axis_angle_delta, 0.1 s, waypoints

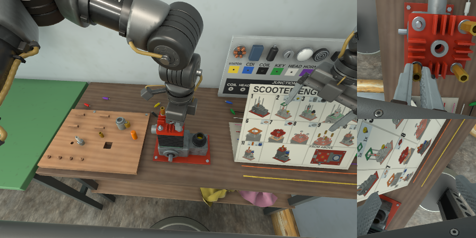R 428 -341 266, 0 0 -100, -76 -65 0, 110. L 427 14 187, 0 0 -100, 98 -21 0, 12. Base. Camera 125 3 608, 61 3 -79, 5 -100 0

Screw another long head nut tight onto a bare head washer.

right position: -0.1 0.1 0.1; rotation: -0.21 -0.98 0.02 0.2
left position: 0.0 0.0 0.0; rotation: 0.00 0.00 -1.00 53.9; gripper: 0.0
